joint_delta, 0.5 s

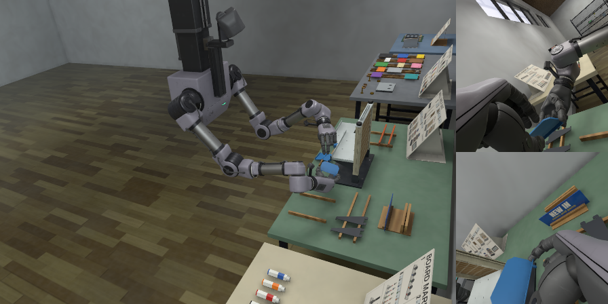R joints 33 -5 69 58 -69 38, 640 -6 175, -16 98 -13, 91 9 -41, 52, tips 14 0 125, 24 88 126, 5 45 63, -12 43 55, -28 41 50. L joints 29 -2 98 54 -85 -47, 602 68 242, 23 -45 -86, -37 77 -51, 20, tips 15 -30 124, 22 -64 125, 5 -64 125, -11 -40 66, -27 -38 60. Torso joints 432. Base. Camera 987 -1372 1095, -47 74 -49, 87 49 -10

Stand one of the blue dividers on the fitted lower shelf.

R500500499500499500485t504522500i498479499r500500500l500500500 L558483414532491450499t500500500i500500500m500500500r500500499l500501499 B500500500
